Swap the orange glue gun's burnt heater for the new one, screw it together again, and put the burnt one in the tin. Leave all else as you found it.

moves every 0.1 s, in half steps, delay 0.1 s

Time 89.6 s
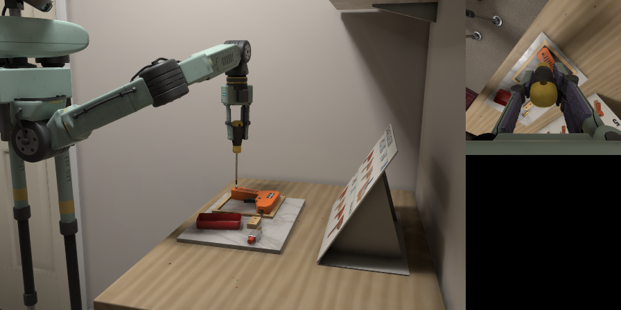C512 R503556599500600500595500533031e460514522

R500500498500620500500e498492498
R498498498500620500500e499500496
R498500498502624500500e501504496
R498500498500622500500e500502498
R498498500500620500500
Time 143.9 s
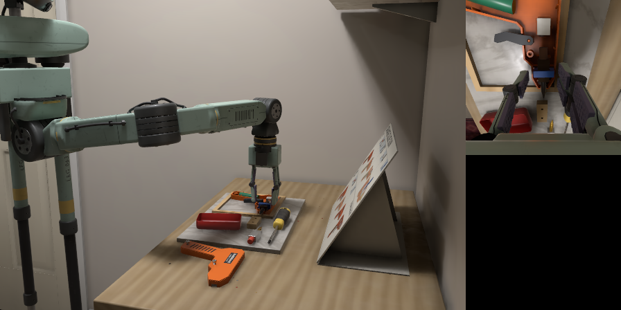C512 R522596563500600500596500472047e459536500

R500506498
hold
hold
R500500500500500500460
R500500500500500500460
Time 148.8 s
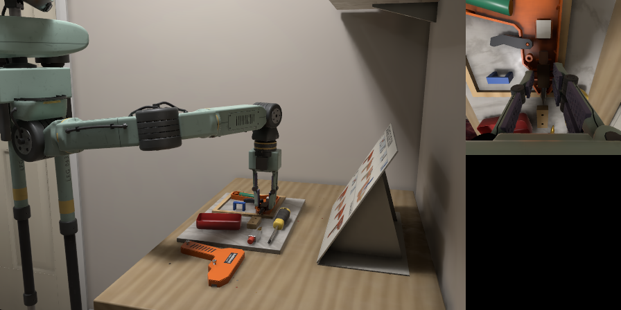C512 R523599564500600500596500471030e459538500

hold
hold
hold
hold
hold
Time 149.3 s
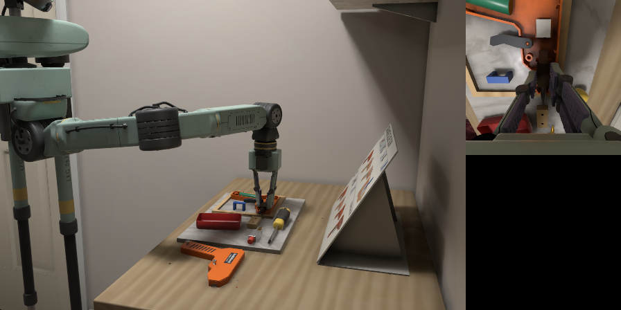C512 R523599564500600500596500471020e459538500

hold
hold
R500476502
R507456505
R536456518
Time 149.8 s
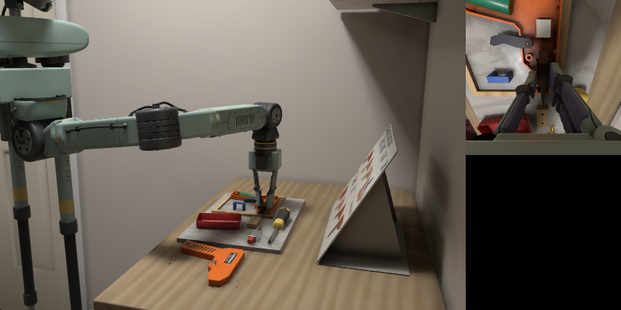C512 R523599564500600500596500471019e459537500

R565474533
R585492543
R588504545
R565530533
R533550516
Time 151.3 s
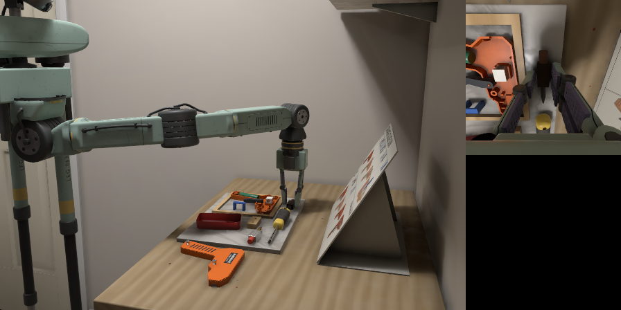C512 R543601574500600500596500471029e467541525

hold
R500478498
R497456492500506500510
R489456474500538500500
R477476453500570500500
R470494438500592500500
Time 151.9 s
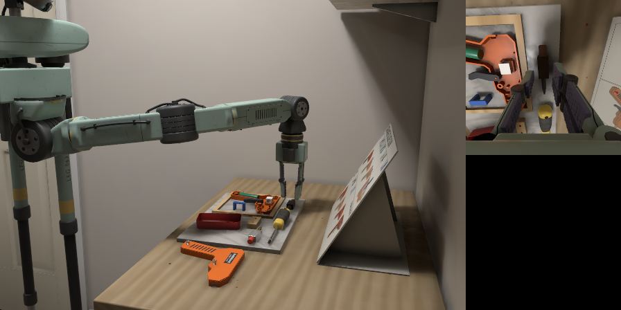C512 R542594572500600500592500461033e466538522

R468498435502598500500
R467500433502602502500
R467500433500602502500
R467502431500604502500
R467502431500604502500
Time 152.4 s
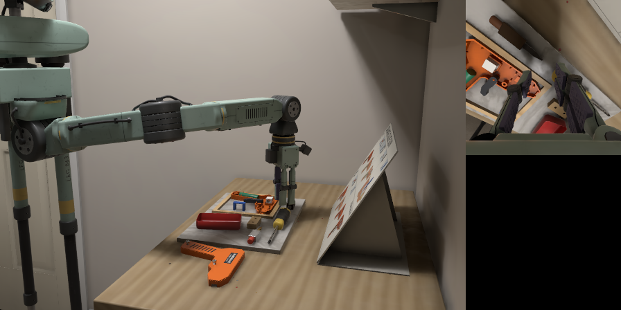C512 R534594555500600500531500405038e460534503

R467502431500602502500
R467500433500602502500
R467500431500602500500
R467500431500602500500
R467502431500604502500
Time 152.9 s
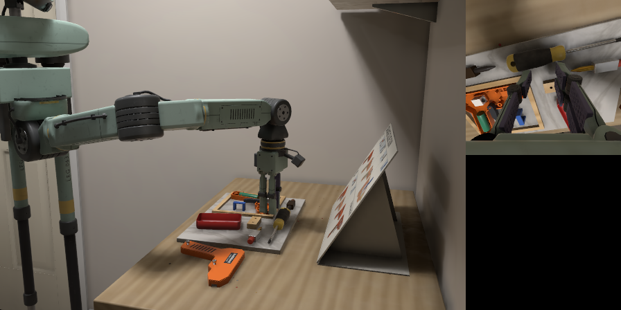C512 R525594538501600500443500418038e450530487

R467502431500602502500e457488455
R467502431500602502500
R467500433500600500500
R470500436500596500500
R474500446500584502500
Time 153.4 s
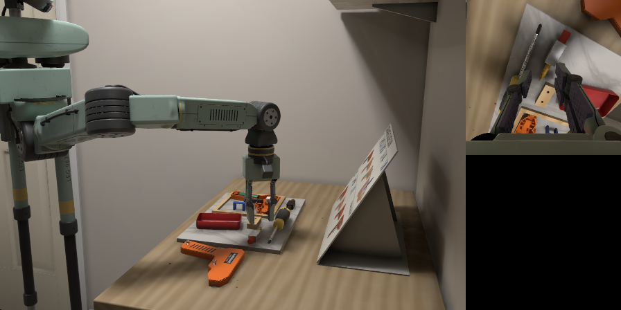C512 R516594520501600500400500495038e438526475

R484500466500552502500
R494500487
hold
hold
hold
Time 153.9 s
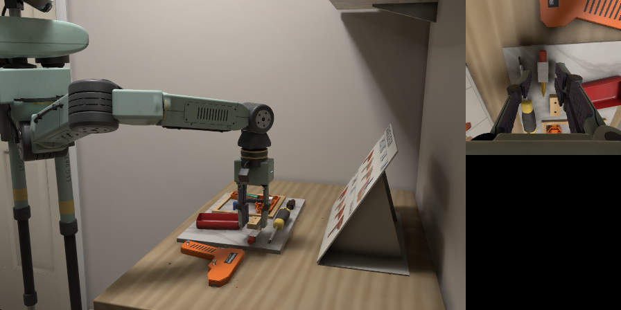C512 R513594512500600500406500534038e432523471

R503518504500498500494
R503534508
R503536506500498500500
R500522502
R500510500
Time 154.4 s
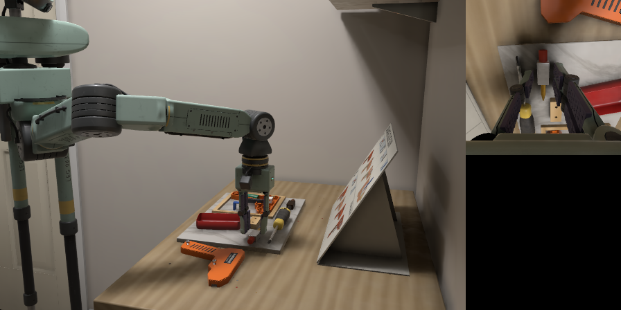C512 R513600513500600500406500533032e434525472

R500504500
hold
R500500500500500500468
hold
hold
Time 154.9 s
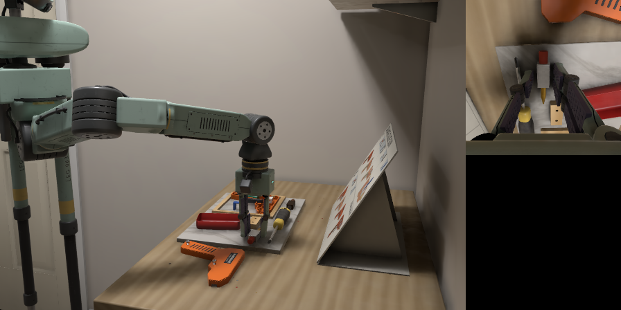C512 R513601513500600500406500533032e434526472

hold
hold
hold
hold
hold
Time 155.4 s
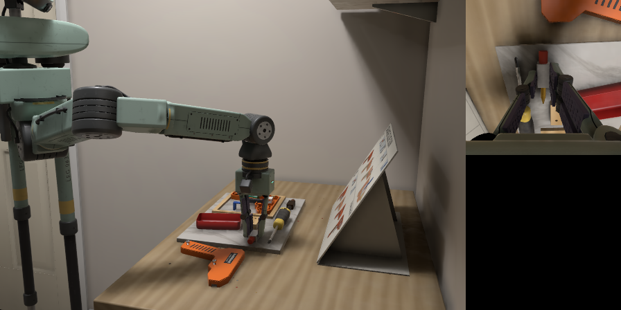C512 R513601513500600500406500533020e434526472

hold
hold
R500476500
R500452502500496500500
R503450514500474500500
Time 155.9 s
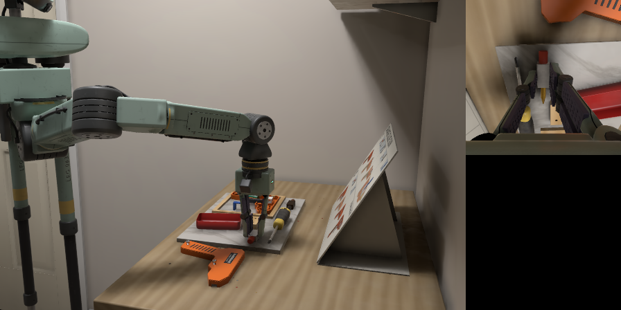C512 R513600514500600500406500533019e434525472

R505466530500446500500
R508486545500422500500
R510494553500406500500
R511500557500400500500
R511500557500396500500
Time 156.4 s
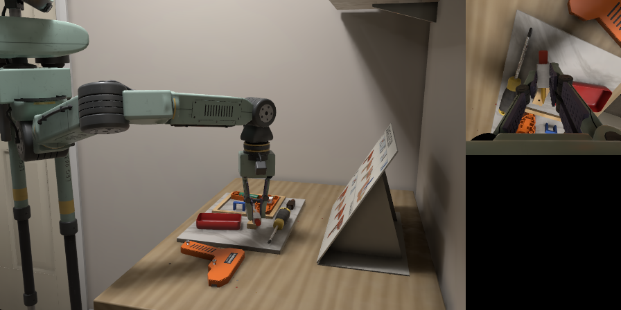C512 R514592520500600500400500492019e437524475

R510500555500398500500
R511500557500398498500
R511500557500398498500
R511500557500396500500
R511500557500396500500
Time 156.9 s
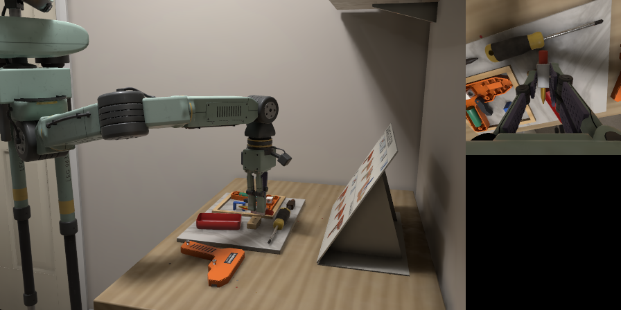C512 R517592536500600500454500411019e445529482

R511500557500398500500
R511500557500396498500
R511500557500396498500
R511500557500396500500
R510500555500398500500
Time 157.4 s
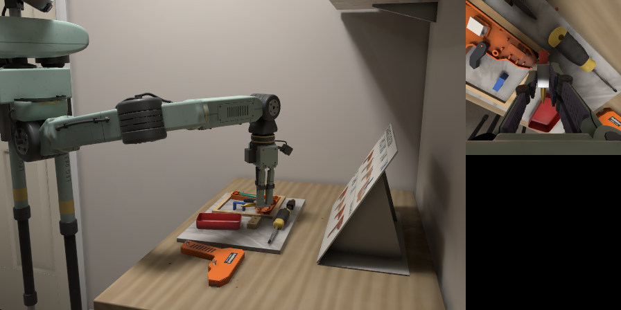C512 R520592551500600500544500410019e453532491

R510502555500398500500
R509506549500404500500
R506520531500438500500
R503530514
R501524504
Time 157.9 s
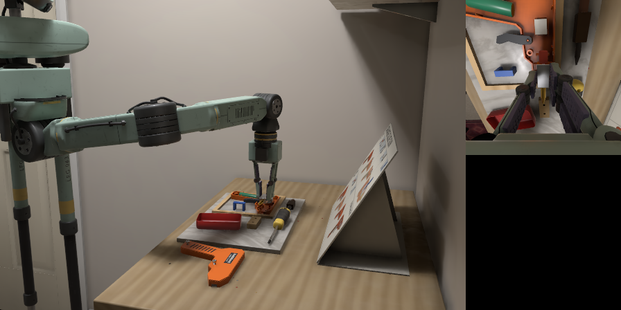C512 R522593563500600500594500467019e459536500

R500508502
hold
R500500500
R500500500502498498500
R500502498504498489500
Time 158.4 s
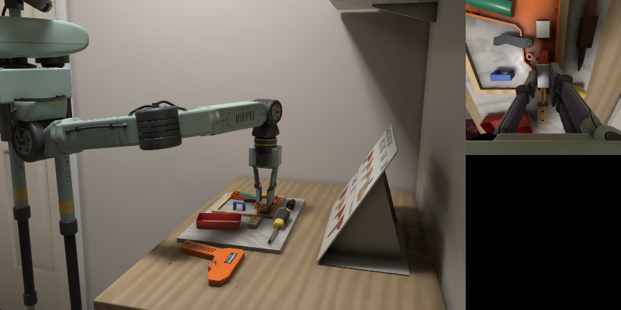C512 R523597564500600500596500470019e459537500

R498502498507500480500
R496504499507500482500
R496504501506500489500
R498506500
R498504498
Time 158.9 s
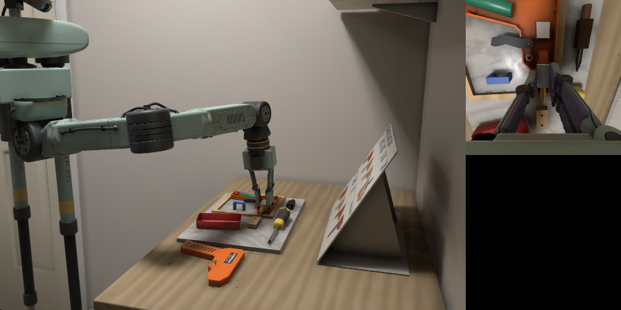C512 R522598564512599505595490471019e455538493

R498502498
R498500498500500502500
R500502500498500509500
R502506502493500516500
R504508501491500518500
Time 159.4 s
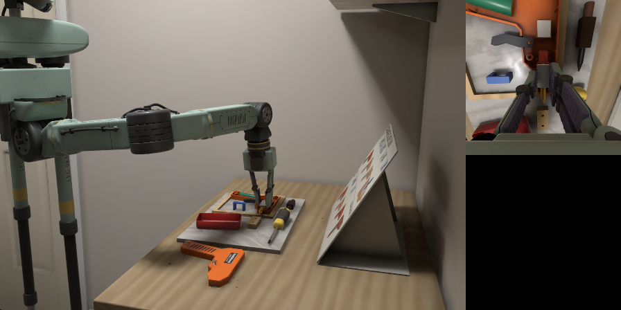C512 R522598564510599505595492471019e456538493

R504508501492500514500
R502504502497500507500
hold
hold
R500502500500500500510
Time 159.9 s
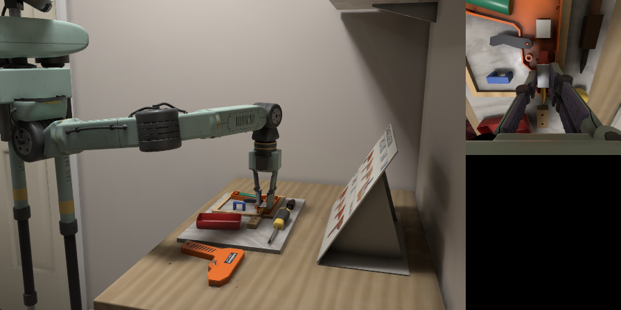C512 R523599564500600500596500471019e459538500

R500502500500500500507
hold
hold
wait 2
R500480500
R494462501500500500522
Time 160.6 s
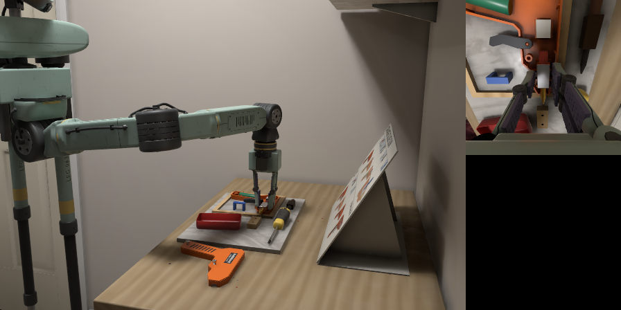C512 R523599564500600500596500471026e459538500

R467458506
R437470514e482486471
R422486516e482494467
R422498516
R445516510
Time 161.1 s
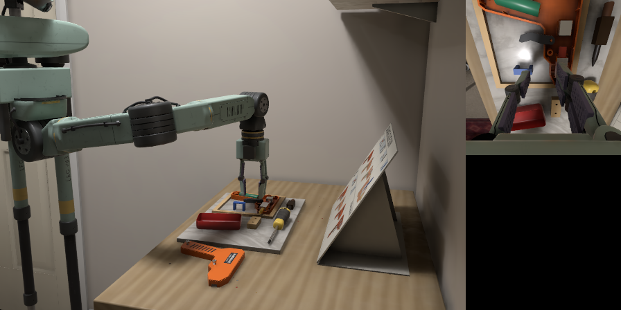C512 R512592566501600500596499471047e456534495

R472524505
R492520501
hold
hold
hold
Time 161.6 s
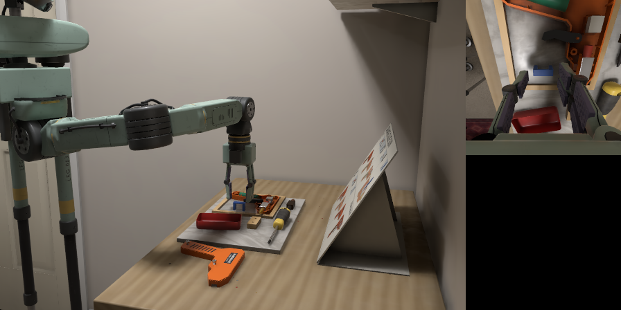C512 R505595568500600500596500471048e455536492

R500510500500500500497
R500520500
R500520500
R500512502
hold
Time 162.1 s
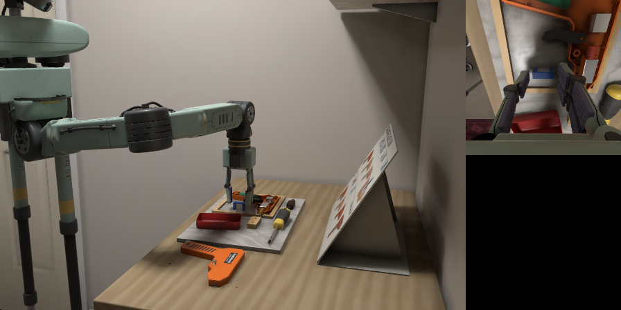C512 R505598568500600500596500471045e455537492

R500502500
R500500500500500500460
R500500500500500500460
R500500500500500500460
R500500500500500500460
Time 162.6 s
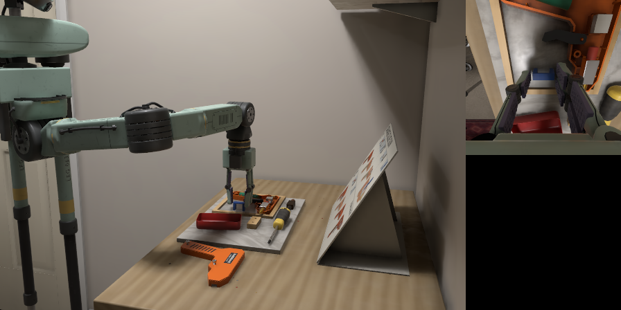C512 R504599568500600500596500471041e455537492

hold
hold
hold
hold
hold
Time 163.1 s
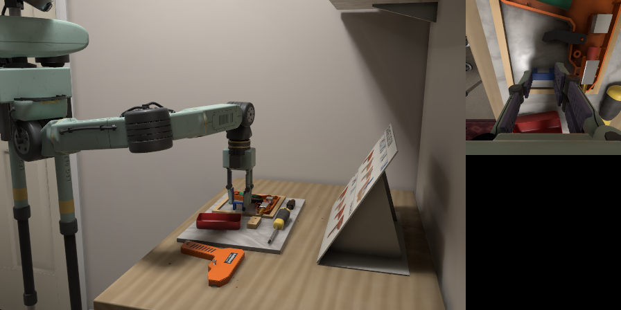C512 R505599568500600500596500471034e455537492

hold
R500476500
R504454499
R527442493
R554454486
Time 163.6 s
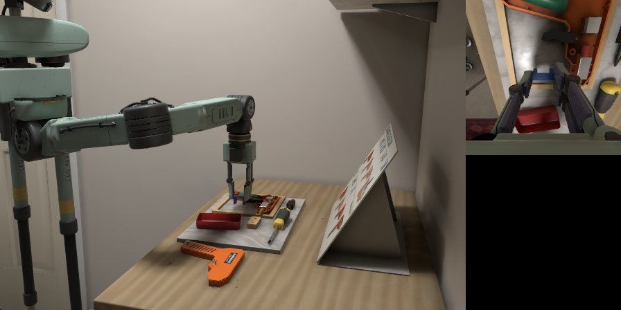C512 R505594568500600500596500471034e455535493

R580472479
R585494478
R558518485
R529532493
R508526499
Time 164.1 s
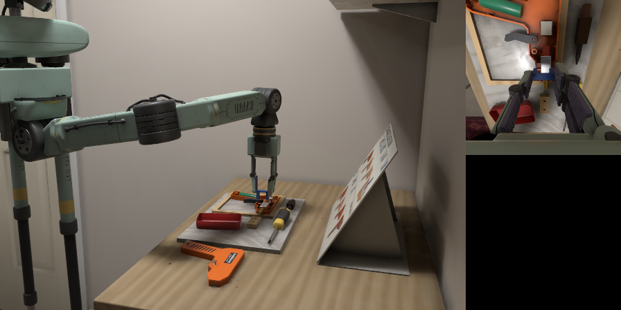C512 R522590564499600500596501471034e458534500

hold
hold
hold
R500502498
R500504498502502500500
R499508496506502499500
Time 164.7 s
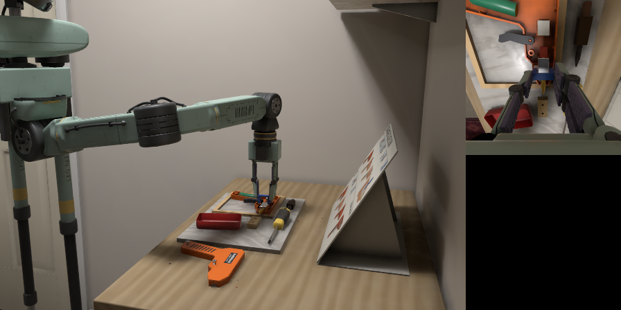C512 R522592564500600500596500471034e459535500

R499510496512500498500
R499512494517500495500
R499514496523500494500
R499512496517500495500
R500508498
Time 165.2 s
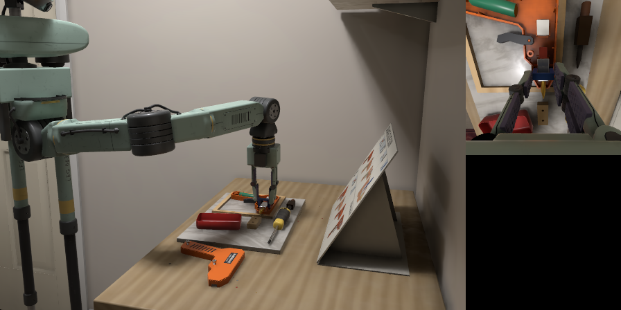C512 R522595563503599511595500470034e455540492

R498506498
R499504496498500500500
R500502500491500504500
R503504504481500506500
R503510506479500506500
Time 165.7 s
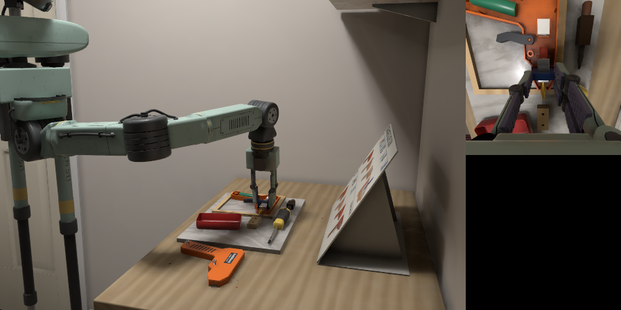C512 R522596562504599514596500471034e455541492

R503514506483500505500
R501510504490500502500
R500504502496500501500
hold
hold
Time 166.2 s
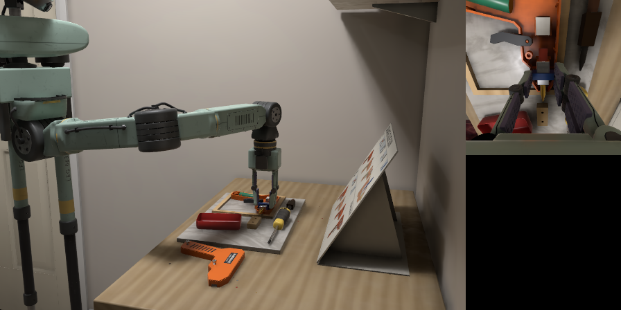C512 R522598563500600500596500471034e459538499

R498502500500500500510
hold
hold
hold
hold
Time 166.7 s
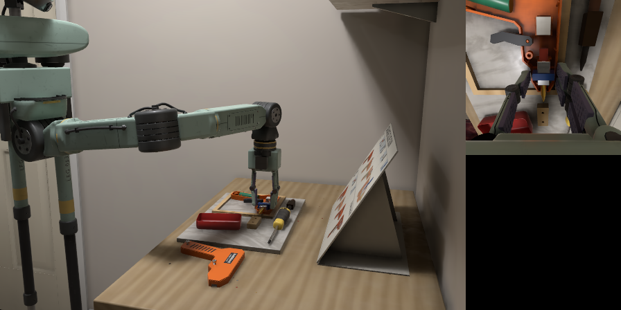C512 R522599563500600500596500471045e459538499

hold
R499478492500500500532
R494460479
R484464446
R472486414
